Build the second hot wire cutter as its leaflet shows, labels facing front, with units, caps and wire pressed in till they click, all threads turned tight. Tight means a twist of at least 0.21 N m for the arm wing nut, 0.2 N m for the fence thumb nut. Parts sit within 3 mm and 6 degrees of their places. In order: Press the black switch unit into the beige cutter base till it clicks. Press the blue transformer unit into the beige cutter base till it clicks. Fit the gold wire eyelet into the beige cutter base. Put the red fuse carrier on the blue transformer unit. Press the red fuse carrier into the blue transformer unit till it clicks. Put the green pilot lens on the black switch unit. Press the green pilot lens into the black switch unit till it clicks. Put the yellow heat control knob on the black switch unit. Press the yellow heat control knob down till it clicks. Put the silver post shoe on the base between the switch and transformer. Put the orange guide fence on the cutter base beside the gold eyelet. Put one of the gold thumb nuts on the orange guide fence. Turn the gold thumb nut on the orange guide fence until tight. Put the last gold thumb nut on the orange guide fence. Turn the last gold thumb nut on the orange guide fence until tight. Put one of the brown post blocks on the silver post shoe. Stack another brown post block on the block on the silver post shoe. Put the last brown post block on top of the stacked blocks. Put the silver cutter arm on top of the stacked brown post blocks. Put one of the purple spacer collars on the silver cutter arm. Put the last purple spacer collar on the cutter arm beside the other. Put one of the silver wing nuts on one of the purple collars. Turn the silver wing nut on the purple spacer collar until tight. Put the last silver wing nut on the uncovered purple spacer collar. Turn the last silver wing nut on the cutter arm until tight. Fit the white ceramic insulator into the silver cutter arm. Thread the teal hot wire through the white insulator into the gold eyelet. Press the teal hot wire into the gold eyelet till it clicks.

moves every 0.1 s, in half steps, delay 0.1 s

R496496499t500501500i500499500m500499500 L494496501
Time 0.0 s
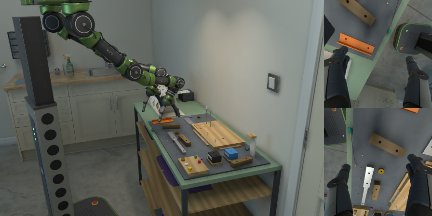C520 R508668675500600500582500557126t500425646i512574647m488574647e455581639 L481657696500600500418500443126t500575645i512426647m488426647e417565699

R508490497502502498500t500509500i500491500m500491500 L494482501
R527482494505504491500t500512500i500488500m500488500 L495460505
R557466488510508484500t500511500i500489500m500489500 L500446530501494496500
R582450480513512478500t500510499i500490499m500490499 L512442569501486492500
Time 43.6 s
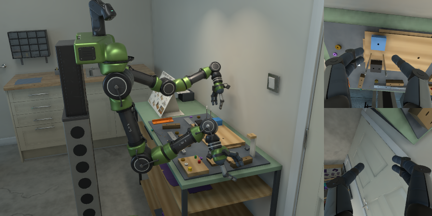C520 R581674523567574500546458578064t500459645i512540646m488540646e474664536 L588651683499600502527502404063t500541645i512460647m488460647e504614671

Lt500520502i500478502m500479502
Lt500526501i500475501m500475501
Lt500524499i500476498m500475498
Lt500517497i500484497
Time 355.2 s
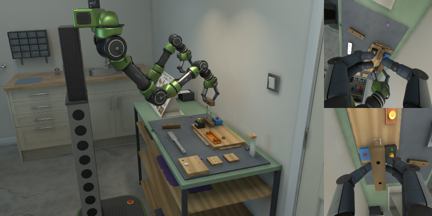C520 R574641675500600499404500472024t500480644i512521647m488521647e489615627 L540604716506599490586500552015t500516630i512485631m488484630e467615706

R497504496502500500500
hold
hold
hold
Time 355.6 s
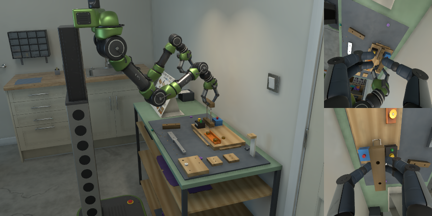C520 R574643675500600500404500472024t500480645i512521647m488521646e488616626 L540604716506599490586500552015t500516630i512485631m488484630e467615706

hold
hold
R500498498
hold
hold
R498498498
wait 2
R499508496501500504500
R501516496499500506500
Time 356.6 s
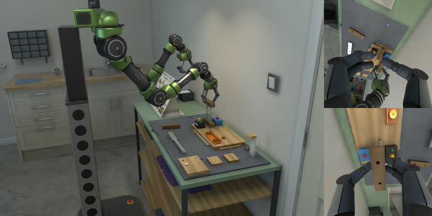C520 R574643675500600500404500472024t500480645i512521647m488521646e488616626 L540604716506599490586500552015t500516630i512485631m488484630e467615706

R503514495
R502508498
R500506498
R498510500
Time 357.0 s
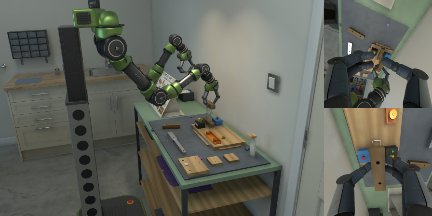C520 R575645674497600499404497472024t500480645i512521647m488521646e489615626 L540604716506599490586500552015t500516630i512485631m488484630e467615706

R496514499
R496514501
R498510498
hold
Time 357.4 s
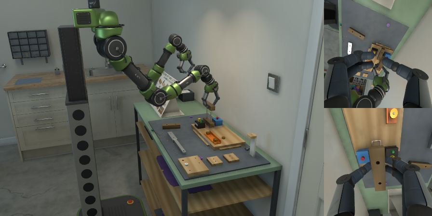C520 R575648674497600499404497472024t500480645i512521647m488521646e489615626 L540604716506599490586500552015t500516630i512485631m488484630e467615706

hold
hold
R498504500
R498510500
R498516500
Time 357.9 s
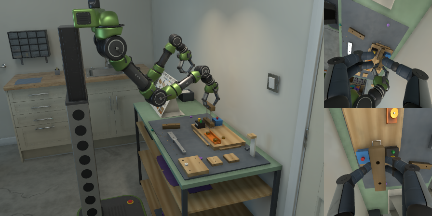C520 R575649674497600499404497472024t500480645i512521647m488521646e489616625 L540604716506599490586500552015t500516630i512485631m488484630e467615706

R498518498
R498518498
R498518498
hold
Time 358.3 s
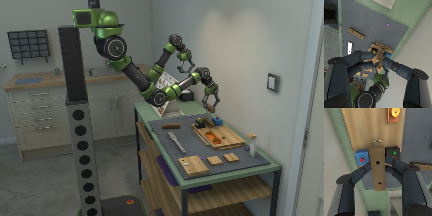C520 R575652674497600499404497472024t500480645i512521647m488521646e488616625 L540604716506599490586500552015t500516630i512485631m488484630e467615706

hold
hold
hold
R498512500
R498526500
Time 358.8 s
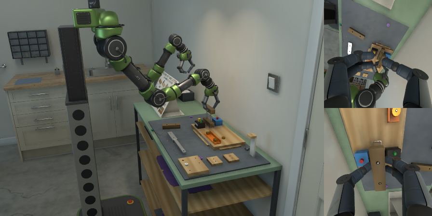C520 R575653674497600499404497472024t500480645i512521647m488521646e488616625 L540604716506599490586500552015t500516630i512485631m488484630e467615706

R498548498
R498560498
R498566498
R498560498
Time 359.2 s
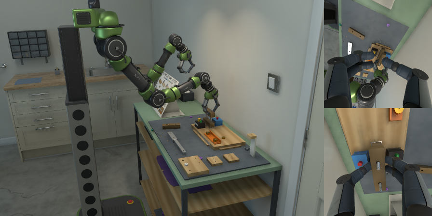C520 R575661674497600499404497472024t500480645i512521647m488521646e487617624 L540604716506599490586500552015t500516630i512485631m488484630e467615706

R498544498
R498528498
hold
hold
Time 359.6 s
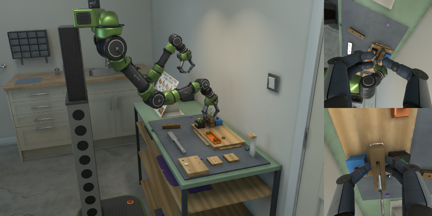C520 R575669674497600499404497472024t500480645i512521647m488521646e486618624 L540604716506599490586500552015t500516630i512485631m488484630e467615706

hold
Rt500516494i500484494m500486495 L487498536
Rt500506499i500494499m500495499 L476498572
Rt500499500i500501500m500501500 L468500604
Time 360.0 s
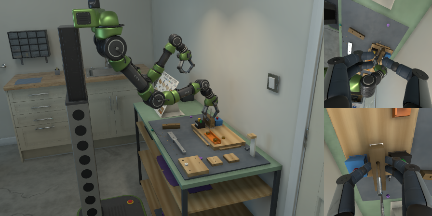C520 R575670674497600499404497472024t500480645i512521647m488521646e486618624 L540604717506599490586500552015t500516630i512485631m488484630e467615707

Rt500498500i500502500m500502500 L468500604
R498488500t500497500i500503500m500503500 L476500574
R498472498t500496500i500504500m500504500
R498450498t500495500i500504500m500504500
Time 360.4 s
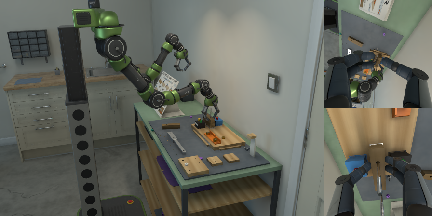C520 R575670674497600499404497472029t500477645i512523647m488523647e486618624 L535604734506599489586500552015t500516630i512485631m488484630e464616716

R497436496
R498426498
R498420498t500496500i500504500m500504500
R498410500t500488500i500512500m500512500
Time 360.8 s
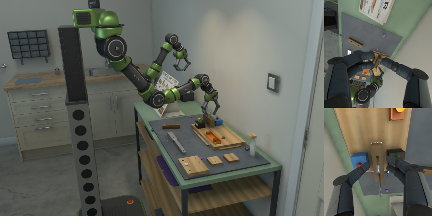C520 R575660674497600499404497472038t500472645i512527647m488527647e487617624 L535604735506599490586500552015t500516630i512485631m488484630e464616716

R496398501t500480500i500519500m500519500
R486392502502502502500t500475500i500525500m500525500
R468400503506504501500t500473500i500528500m500528500
R438448505514506502500t500472500i500526500m500528500
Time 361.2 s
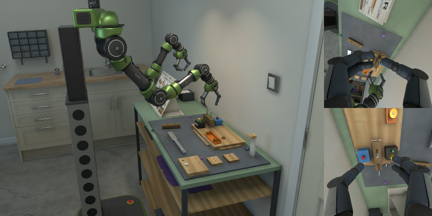C520 R574644674497600500404497473072t500455646i512543647m488543647e489615626 L535604735506599490586500552015t500516630i512485631m488484630e464616716

R412506508521508503500t500483501i500522499m500517500
R396550511523508505500t500488499i500513499m500512499
R391566512525510505500
R391570512525510505500
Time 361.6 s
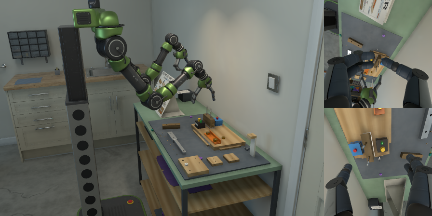C520 R562640676497599510403499476125t500429646i512572647m488570647e481621623 L535604735506599490586500552015t500516630i512485631m488484630e464616716

R393572511525510505500t500498500
R393572513525510505500m500501500
R393572513525510505500 L498498498
R391572514525510503500
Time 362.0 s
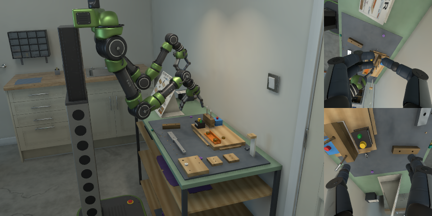C520 R543653679496597525402500482126t500425645i512574647m488573646e464631613 L535604735506599490586500552015t500516630i512485631m488484630e464616716

R393572511527510502500
R391572512527510502500
R395570511525510505500
R411560511521508503500
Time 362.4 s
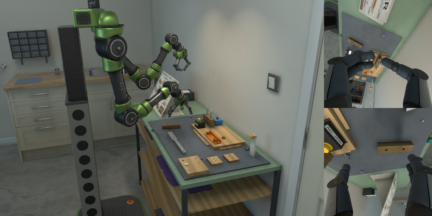C520 R524665682496592540401501489126t500425646i512574647m488574646e447636601 L535604735506599490586500552015t500516630i512485631m488484630e464616716

R430546508517506504500
R458528504
hold
R494502499502500500500
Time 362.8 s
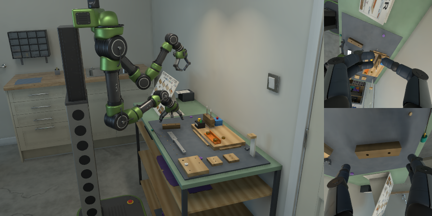C520 R511674684496587549400500493126t500425646i512574647m488574646e437636592 L535604735506599490586500552015t500516630i512485631m488484630e464616716

hold
hold
R500508500
R500520502
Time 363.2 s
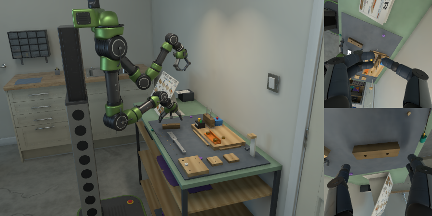C520 R511675684497587550400500493126t500425646i512574647m488574646e436636592 L535604735506599490586500552015t500516630i512485631m488484630e464616716

R501534504
R501542504
R500544502
R500538500
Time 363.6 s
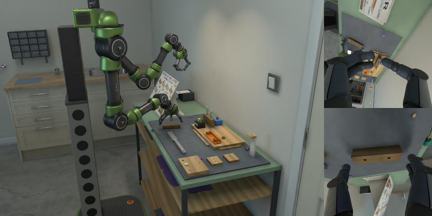C520 R511680685496587550400500493126t500425646i512574647m488574646e437636592 L535604735506599490586500552015t500516630i512485631m488484630e464616716

R498528500
R498520500
R498512500
hold
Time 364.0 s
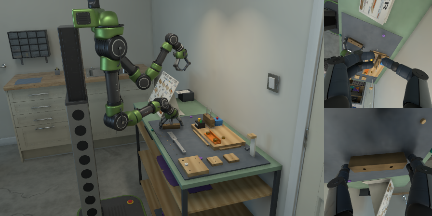C520 R511685685496587550400500493126t500425646i512574647m488574646e437636592 L535604735506599490586500552015t500516630i512485631m488484630e464616716

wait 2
Ri500495500m500495500
hold
Rm500495500
Ri500496500m500496500
Ri500496500m500495500
Ri500496500
Ri500496500m500501500
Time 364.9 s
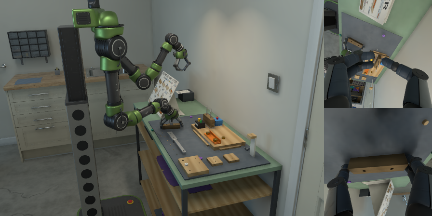C520 R511686685496587550400500493124t500425645i512566647m488566647e437636592 L535604735506599490586500552015t500516630i512485631m488484630e464616716

Ri500495500m500501500
Rt500505502i500497501m500496501
Rt500516505i500489502m500487502
Rt500526507i500482504m500479503
Rt500527506i500478503m500478503
R498500498t500526505i500477503m500477502
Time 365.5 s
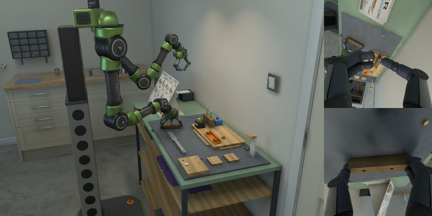C520 R511686685497587550400500493119t500429647i512565647m488565647e437636592 L535604735506599490586500552015t500516630i512485631m488484630e464616716

hold
Rt500524505
Rm500476503
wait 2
R498490498
R502478498500504500500
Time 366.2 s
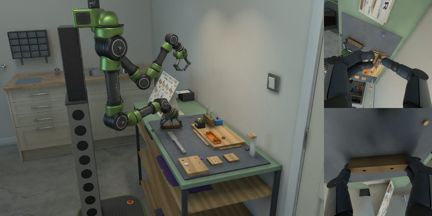C520 R511686685497587550400500493117t500430647i512565647m488565647e437636592 L535604735506599490586500552015t500516630i512485631m488484630e464616716

R520454497500516500500
R544434496500530500500
R572420492500546500500
R590420491500560500500
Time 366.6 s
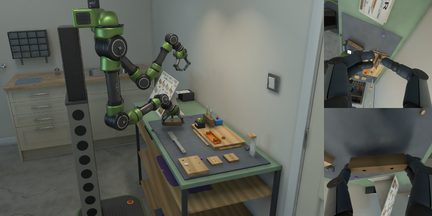C520 R516678684502587550400500504117t500430647i512565647m488565647e438636593 L535604735506599490586500552015t500516630i512485631m488484630e464616716

R600420490500566500500
R602420490500568500500
R602420490500568500500t500522505i500476503
R602420490500570498500
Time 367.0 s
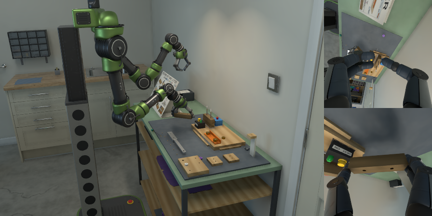C520 R534665682520587546409499542117t500430647i512565647m488565647e446636602 L535604735506599490586500552015t500516630i512485631m488484630e464616716

R604420491500570498500
R604420491500570498500
R604420491498568500500
R602422490498568500500
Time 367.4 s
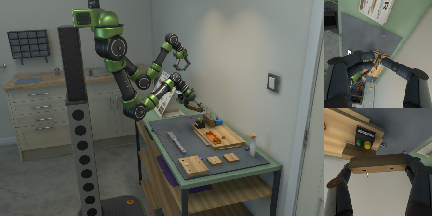C520 R552651681538586534434500575117t500430647i512564647m488564647e460631615 L535604735506599490586500552015t500516630i512485631m488484630e464616716

R600430490498566500500
R592448491500562500500
R564486493500542500500
R532518495
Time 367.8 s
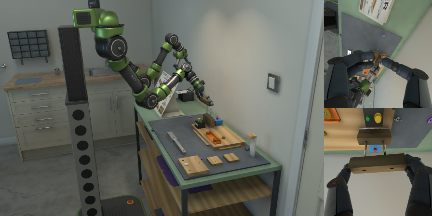C520 R570641679547587516468500595117t500430647i512564647m488564647e476621629 L535604735506599490586500552015t500516630i512485631m488484630e464616716

R506528497
hold
hold
hold
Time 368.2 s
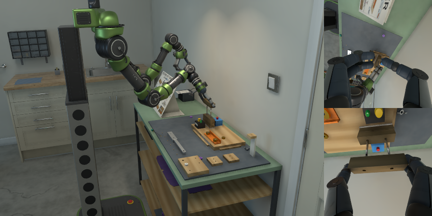C520 R572644679548587514472500596117t500430647i512564647m488564647e479619631 L534604735506599490586500552015t500516630i512485631m488484630e464616716

hold
R500508500500498502500
R500514500499498504500
R500512500
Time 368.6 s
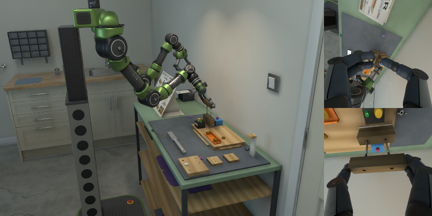C520 R572645679547587514472500596117t500430647i512564647m488564647e479619631 L535604735506599490586500552015t500516630i512485631m488484630e464616716

R500506498
R498506498500498500500
R498510498 L498498498
R498514498
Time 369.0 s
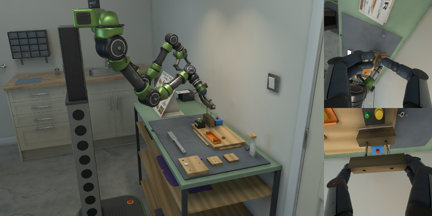C520 R573647679546588514471500596117t500430647i512564647m488564647e479618631 L535604735506599490586500552015t500516630i512485631m488484630e464616716

R498514498
R498510498
hold
hold
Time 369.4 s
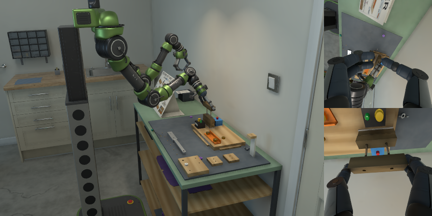C520 R573649679546588514471500596117t500430647i512564647m488564647e479619631 L535604735506599490586500552015t500516630i512485631m488484630e464616716

hold
R498504498
R498512498t500521505m500475503
R498518498
R498518498
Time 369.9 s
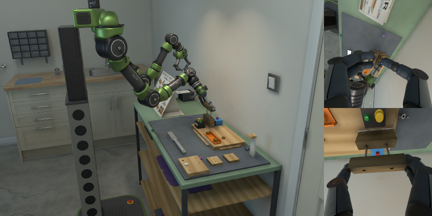C520 R573651679546588514471500596117t500430647i512564647m488564647e479619631 L535604735506599490586500552015t500516630i512485631m488484630e464616716

R497518496
R497516496
hold
R498506498
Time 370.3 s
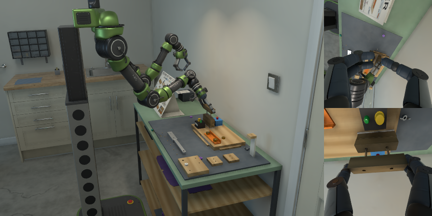C520 R573654679546588514471500596117t500430647i512564647m488564647e478619630 L535604735506599490586500552015t500516630i512485631m488484630e464616716

hold
hold
hold
R498524498
R498546498
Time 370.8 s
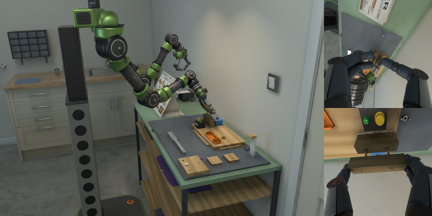C520 R573655679546588514471500596117t500430647i512564647m488564647e478619630 L535604735506599490586500552015t500516630i512485631m488484630e464616716

R497556496
R498544498
R498524498
hold
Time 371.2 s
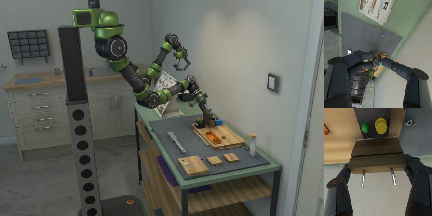C520 R573664679546588514471500596117t500430647i512564647m488564647e478620630 L535604735506599490586500552015t500516630i512485631m488484630e464616716

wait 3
Rt500516504i500482502m500482502
Rt500505502i500494501m500494501
Rt500499500i500501500m500501500
Rt500499500i500502500m500502500
R500498498i500504500m500503500
Rt500501501m500503500
hold
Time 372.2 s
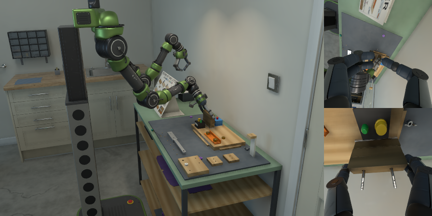C520 R572664679546588514471500596123t500426646i512567647m488566647e478620630 L535604735506599490586500552015t500516630i512485631m488484630e464616716

Rt500501501
Rt500502501
hold
hold
hold
hold
Rt500502501
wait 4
Rt500502500
hold
Rt500503500
hold
Rt500502501
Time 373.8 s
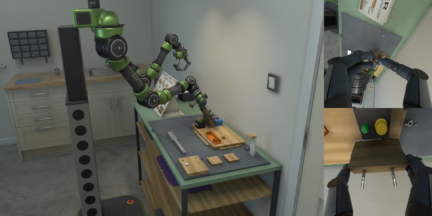C520 R573664679546588514471500596123t500428646i512569647m488569647e478620630 L535604735506599490586500552015t500516630i512485631m488484630e464616716

hold
Rt500501501
hold
Rt500501501
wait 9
Rt500502500
hold
Rt500502500
hold
hold
hold
hold
Rt500501501
hold
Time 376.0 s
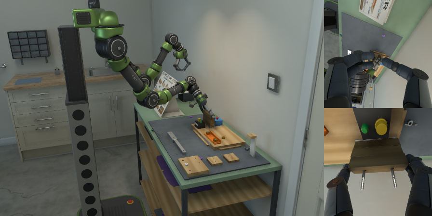C520 R573664679546588514471500596124t500428646i512569647m488569647e478620630 L535604735506599490586500552015t500516630i512485631m488484630e464616716

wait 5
R498498498
R498488498
R498474498
R496452499
R491440495498494500500t500501499i500497500m500496500
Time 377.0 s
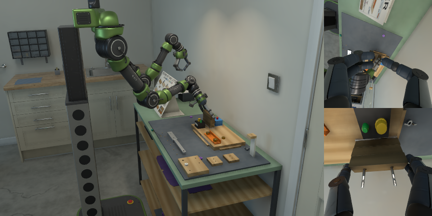C520 R573663679546588514471500596123t500428647i512569647m488569647e478620630 L535604735506599490586500552015t500516630i512485631m488484630e464616716

R467452480492478503500t500508499i500489500m500489500
R440478462487458508500m500489500
R420506449481442511500t500509499i500490500m500489500
R411522442479436511500t500509499i500490500m500489500
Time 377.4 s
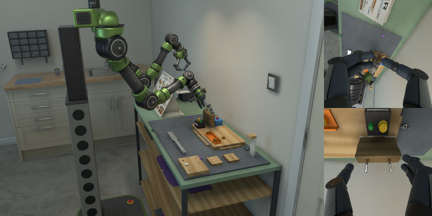C520 R568655677543589516460503592108t500435647i512560647m488560647e474623627 L535604735506599489586500552015t500516630i512485631m488484630e464616716

R409532442477434511500t500509499i500490499m500489499
R409536442479434511500t500510499i500490499m500489499
R409536444479434511500t500511500i500489500m500489500
R409536444479434511500t500512500i500488500m500487500
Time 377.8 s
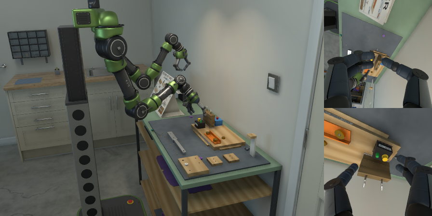C520 R552660667529594518428509568086t500445646i512549646m488547646e461632614 L534604735506599490586500552015t500516630i512485631m488484630e464616716

R409536446477432511500t500512500i500488500m500487500
R409536446477432511500t500512500i500488500m500488500
R408536447479434511500t500512500i500490500m500495500
R408536447480434513500t500511500i500495500m500495500
